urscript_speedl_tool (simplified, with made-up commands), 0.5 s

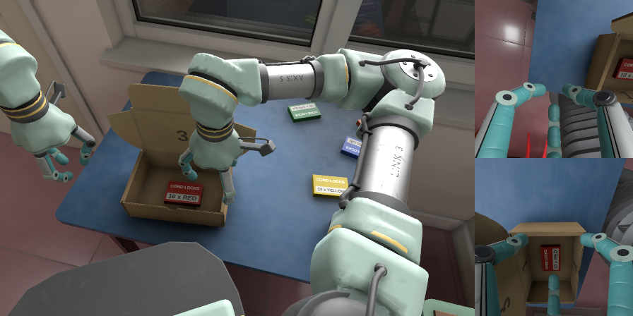R -28 502 312, 0 100 0, -60 0 -80, 85, tips 0 -50 146, 44 26 146, -43 25 147. L -322 484 328, -1 100 -1, 86 1 50, 29, tips 0 23 147, 19 -11 147, -20 -11 146. Base. Camera 620, 2 81 58, 100 -2 0

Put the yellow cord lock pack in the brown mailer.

right: speedl(in_tool([0.200, -0.205, 0.045, 0.01, 0.00, -0.02]), a=5)
right: rq_move(103)
right: set_thumb([0.000, 0.000, 0.000])
right: set_index([0.000, 0.000, 0.000])
right: set_middle([0.000, 0.000, 0.000])
left: speedl(in_tool([-0.001, 0.001, 0.000, 0.00, 0.00, 0.00]), a=5)
left: rq_move(203)
left: set_thumb([0.000, 0.000, 0.000])
left: set_index([0.000, 0.000, 0.000])
left: set_middle([0.000, 0.000, 0.000])
set_base([0.000, 0.000, 0.000])
